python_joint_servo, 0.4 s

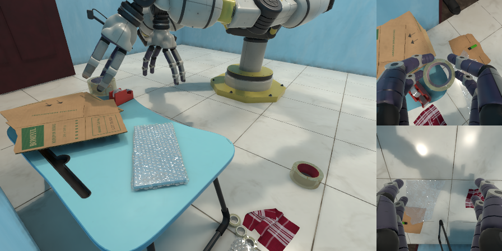R joints 81 30 -52 108 -115 115 150, 748 -215 238, 0 0 -100, -4 100 0, 202, tips 30 -117 235, 29 116 235, -29 116 235, -29 -116 235. L joints 105 -11 -59 34 53 -62 95, 1166 -160 342, 49 -35 -80, -58 -82 0, 35, tips 29 34 230, 29 -26 228, -29 -60 235, -29 60 234. Torso joints 24. Camera 1528 557 586, -68 -51 -53, -61 79 3
right.servo_j([1.414, 0.518, -0.899, 1.881, -2.008, 2.009, 2.612])
right.gripper.move(0.202)
right.move_thumb(0.030, -0.117, 0.235)
right.move_index(0.029, 0.116, 0.235)
right.move_middle(-0.029, 0.116, 0.235)
right.move_ring(-0.029, -0.116, 0.235)
left.servo_j([1.838, -0.187, -1.028, 0.600, 0.931, -1.079, 1.655])
left.gripper.move(0.035)
left.move_thumb(0.029, 0.034, 0.230)
left.move_index(0.029, -0.026, 0.228)
left.move_middle(-0.029, -0.060, 0.235)
left.move_ring(-0.029, 0.060, 0.234)
torso.move(0.024)

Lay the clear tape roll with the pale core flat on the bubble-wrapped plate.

left.servo_j([1.841, -0.188, -1.026, 0.597, 0.932, -1.082, 1.653])
left.gripper.move(0.081)
left.move_thumb(0.029, 0.053, 0.235)
left.move_index(0.029, -0.053, 0.235)
left.move_middle(-0.029, -0.047, 0.234)
left.move_ring(-0.029, 0.047, 0.234)
